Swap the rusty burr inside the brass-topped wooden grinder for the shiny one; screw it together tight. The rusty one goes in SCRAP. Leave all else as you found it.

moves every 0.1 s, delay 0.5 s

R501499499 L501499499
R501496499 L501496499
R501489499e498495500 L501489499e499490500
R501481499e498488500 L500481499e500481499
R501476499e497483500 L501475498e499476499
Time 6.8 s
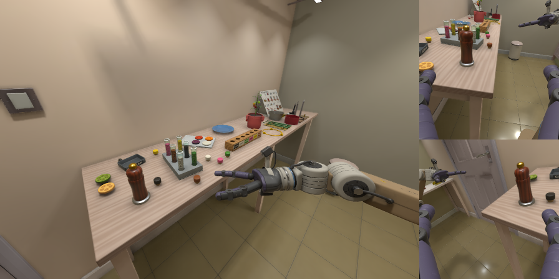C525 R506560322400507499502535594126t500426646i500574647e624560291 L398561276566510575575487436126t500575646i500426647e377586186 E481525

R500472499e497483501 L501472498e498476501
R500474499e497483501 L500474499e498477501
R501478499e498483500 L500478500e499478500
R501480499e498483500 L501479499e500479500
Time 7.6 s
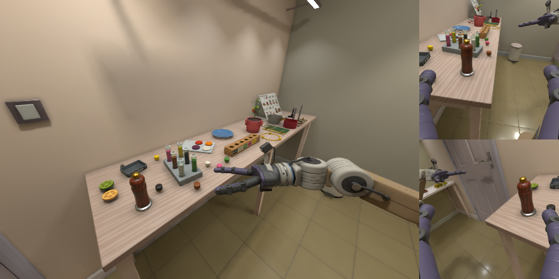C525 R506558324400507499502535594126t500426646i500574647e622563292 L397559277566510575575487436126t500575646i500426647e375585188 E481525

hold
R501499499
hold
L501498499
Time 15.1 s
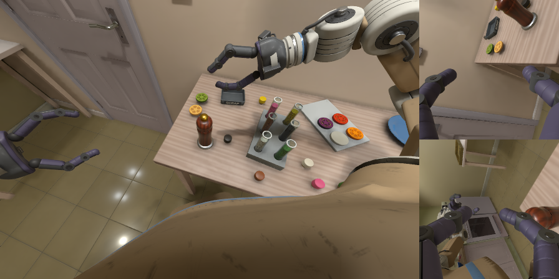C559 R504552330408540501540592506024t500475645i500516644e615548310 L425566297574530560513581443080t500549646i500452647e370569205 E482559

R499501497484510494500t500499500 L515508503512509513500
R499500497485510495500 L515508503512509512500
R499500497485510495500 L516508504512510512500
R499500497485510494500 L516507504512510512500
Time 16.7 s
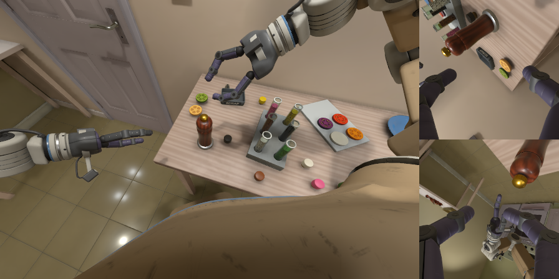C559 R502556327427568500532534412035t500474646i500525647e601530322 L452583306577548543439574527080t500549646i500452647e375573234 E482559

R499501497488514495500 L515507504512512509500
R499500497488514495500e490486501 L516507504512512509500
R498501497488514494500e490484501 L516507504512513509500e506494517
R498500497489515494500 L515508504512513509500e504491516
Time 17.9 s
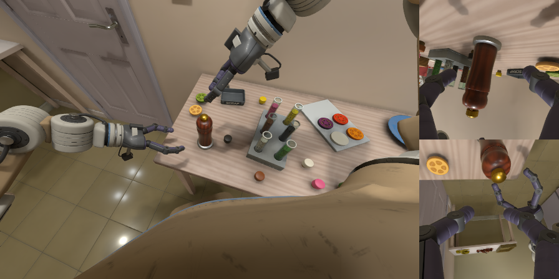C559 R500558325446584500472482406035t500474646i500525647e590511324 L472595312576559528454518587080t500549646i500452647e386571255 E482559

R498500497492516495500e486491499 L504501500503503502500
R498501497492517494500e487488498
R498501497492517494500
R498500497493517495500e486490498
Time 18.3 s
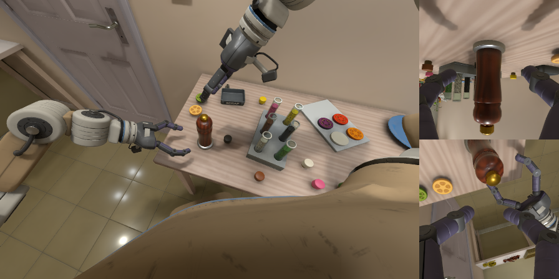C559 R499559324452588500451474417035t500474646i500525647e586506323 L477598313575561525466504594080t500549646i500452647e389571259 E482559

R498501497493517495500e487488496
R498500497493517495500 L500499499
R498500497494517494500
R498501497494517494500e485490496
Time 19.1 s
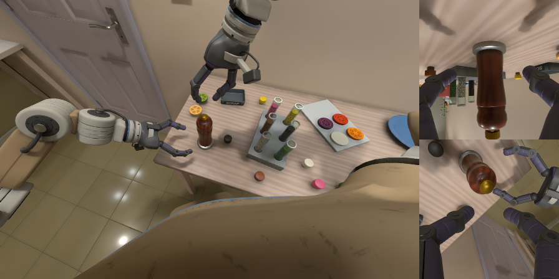C559 R498560322468595500413471461035t500474646i500525647e574495321 L478599314575562524470500595080t500549646i500452647e391571261 E482559

R498501497496518494500
R499501497497518494500
R498500497497518495500e485493494
R498501497497518495500
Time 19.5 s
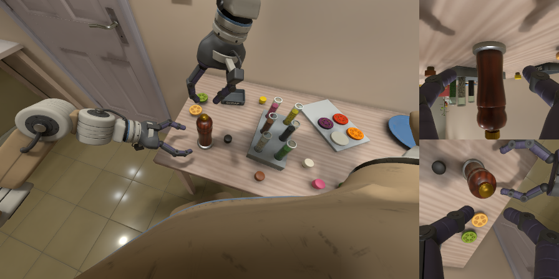C559 R497561321476597500404476488035t500474646i500525647e569491318 L478598314575562524470500595080t500549646i500452647e391571261 E482559

R499500497498518495500
R499501497498518494500e484494493
R499501497498518494500e483491490
R499501497499518495500
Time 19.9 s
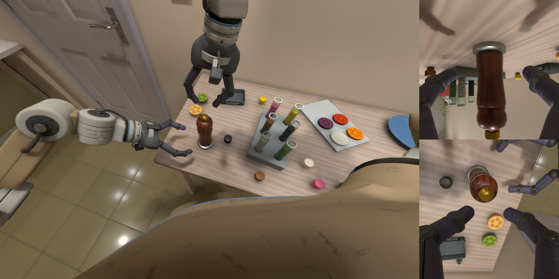C559 R496562321484599500402484515035t500474646i500525647e562487316 L478599314575562524470500595080t500549646i500452647e391571261 E482559

R499501498499516496500
R499500498499513496500
R500500498500511497500
R500500498500509497500e491497495
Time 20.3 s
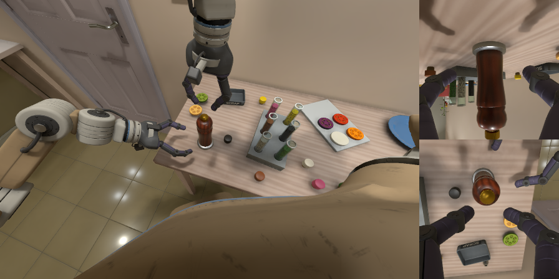C559 R496563320493600500409493542035t500474646i500525647e556484312 L478598314575562524470500595080t500549646i500452647e391571261 E482559

R500500498500505498500
hold
hold
hold
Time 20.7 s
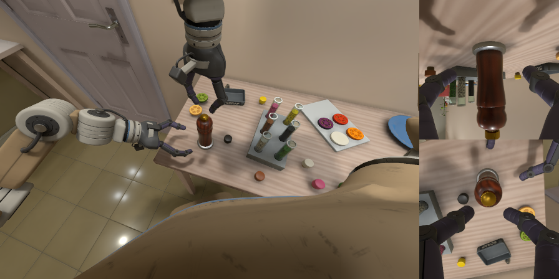C559 R495564320498600500420499560035t500474646i500525647e551484311 L478599314575562524470500595080t500549646i500452647e391571261 E482559

hold
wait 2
R502498498 L501497498
hold
L501498499
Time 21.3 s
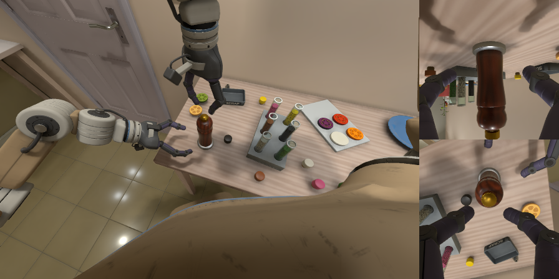C559 R495564319500600500423500563035t500474646i500525647e549483310 L478599314575562524470500595080t500549646i500452647e391571261 E482559

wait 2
R501502499500502500500t500501500i500499500 L506503501t500496500i500504500
R501506499500505500500t500505499i500494499 L511508502t500491500i500511500
R501512499500507500500t500501500i500499500 L516512503t500497500i500503500
R501515498500508500500t500501500 L518514504t500491499i500513499
R501516499500506501500t500499500 L519515505t500502500i500497500
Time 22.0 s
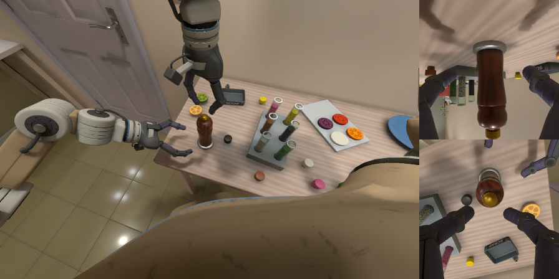C559 R495564319500600500423500563035t500474646i500525647e549483310 L478598314575562524470500595080t500549646i500452647e391571261 E482559

R501514499500503501500i500501500 L520514505
R501512499 L518512504
R501510498 L514510503
L510507502
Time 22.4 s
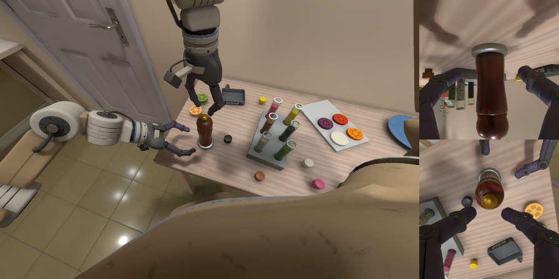C559 R495568319500600499428501569030t500476646i500522646e549486313 L483602315575562524470500595068t500543646i500458647e396573262 E482559

L508505501
R501499499 L505502500
hold
hold
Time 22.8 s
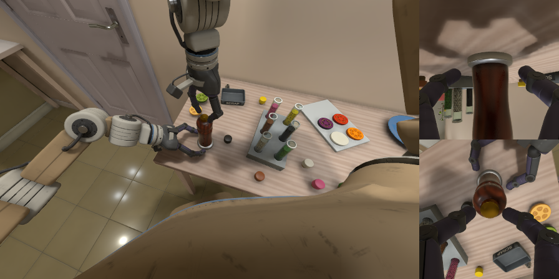C559 R495574319500600499431500572031t500476646i500524646e549490315 L491609317575562523470500595071t500544646i500456647e402576264 E482559

hold
hold
Rt500504500i500495500 Lt500489500i500511500
Lt500492499i500512499
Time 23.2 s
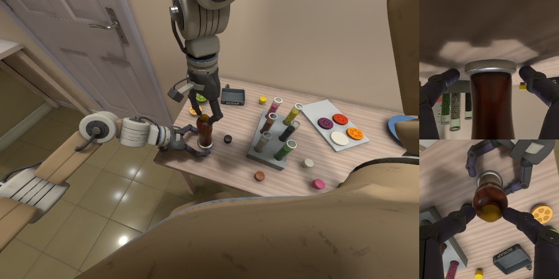C559 R495575319500600500431500572032t500476646i500524646e549490316 L493611318575562524470500595072t500545646i500456647e403577264 E482559

Rt500504500 Lt500497500i500503500
Rt500504500i500495500 Lt500497499i500504499
Rt500502500i500499500 L500499499t500483497i500522495
Rt500507498i500488496 Lt500471492i500540486
Rt500514494i500477490 Lt500465488i500548479
Rt500512495i500479491 Lt500470491i500542484
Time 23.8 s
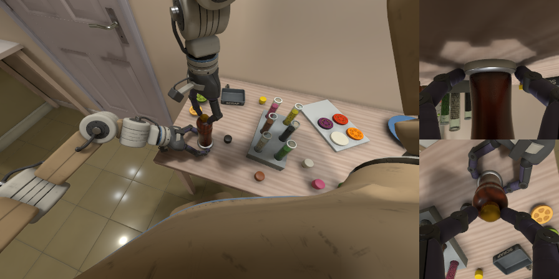C559 R495575319500600499431500572024t500480646i500520647e549490315 L493611318575562524470500595060t500539646i500463647e403577264 E482559

R500499499500498500500t500513495i500478491 Lt500477494i500535488
R500499499500494500500i500477491 Lt500484497i500526493
R501499499500481500500i500478491 Lt500489499i500519496
R501499499501462500500i500479491e498493494 Lt500493499i500514497
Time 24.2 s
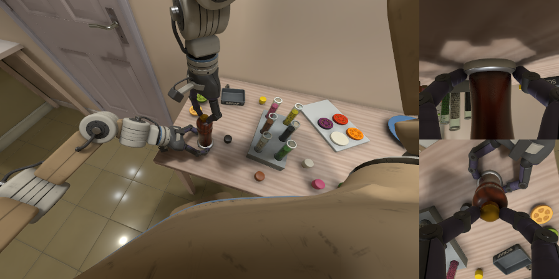C559 R495575319500600500431500572019t500482646i500518646e549490316 L494611318575561524470500595052t500535645i500467646e403577264 E482559

R501499498501449500500 Lt500495499i500510498
R501499498500444500500t500514494i500477490 Lt500497500i500508499
R501499499500442500500t500516493i500475488e498492492 Lt500497500i500506499
R501499499500443500500t500517492i500472487 Lt500498500i500504500
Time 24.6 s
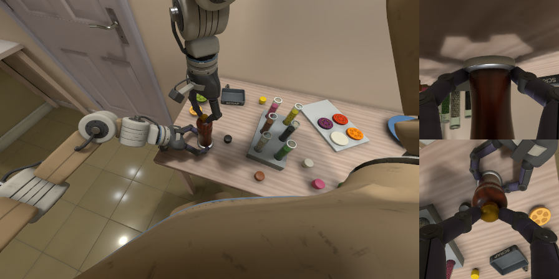C559 R495575319500600499426500567017t500483645i500517646e548490316 L493610318575561524470500595046t500531645i500469646e403577265 E482559

R501499498500444500500t500519492i500470486 Lt500499500i500503500
R501499498500444500500e497492492
R501499499500445500500i500471486 Li500503500
R501499499500443500500t500518492i500472486 Li500503500
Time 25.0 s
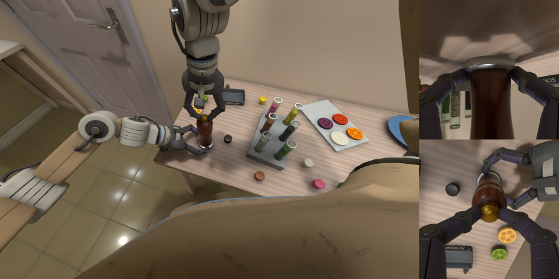C559 R495575319500600500401500488017t500483645i500517646e548486312 L494610318575561524470500595048t500533646i500468646e403577265 E482559

R501499499500444500500i500473487 Lt500500501i500502500
R501499499500443500500e496492490
R502499499500444500500t500517493i500474488
R502498499500444500500
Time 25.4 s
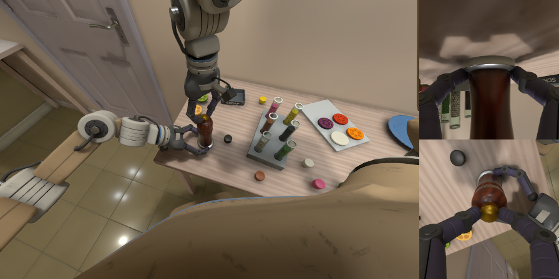C559 R495575319500600500443500418017t500483645i500517646e547482309 L493610318575561524470500595049t500533646i500467647e403577265 E482559

R501499499500443501500
R501499499500443501500i500475488
R501499499501443500500t500516493i500476489e498498497
R501499499501444500500e500501501
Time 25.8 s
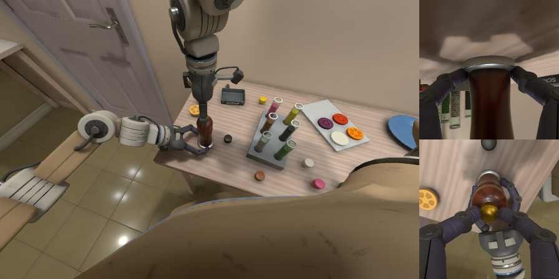C559 R495575319500600500511500401017t500483645i500517646e546480306 L493610318575561524470500595049t500533646i500467647e403577265 E482559

R501499499500443500500
R501499499500444500500e500501501
R501498499500444500500 Li500502500
R501499500500442501500e500501502
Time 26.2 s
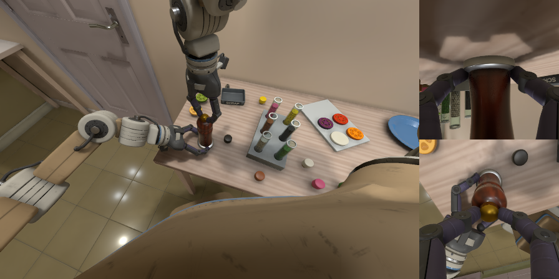C559 R495575319500600500587500451017t500483645i500516646e545477302 L493610319575561524470500595049t500533646i500467647e403577265 E482559

R501499499500444501500e500501502
R501498499500443500500e500501502
R501499499500444500500e499503502
R500499499500442500500
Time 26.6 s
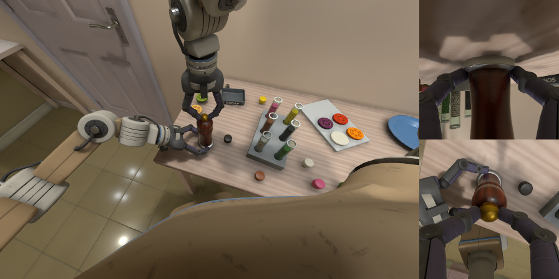C559 R495575319500600500595500532017t500483645i500516646e545477302 L493610319575561524470500595049t500533646i500467647e403577265 E482559

R501498499500443500500
R501498499500443500500
R500499499500455500500
R500499499500477500500
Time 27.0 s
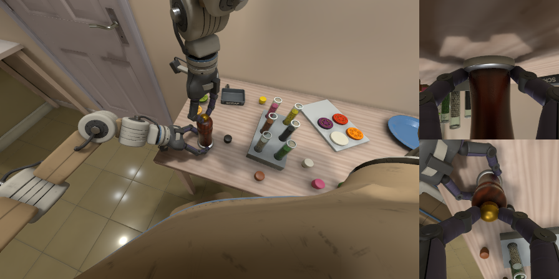C559 R495575319500600500540500591017t500483645i500517646e545477302 L493610319575561524470500595049t500533646i500467647e403577265 E482559

hold
hold
R501499499500504501500t500513495i500481492
R501499499500511501500t500504499i500493498
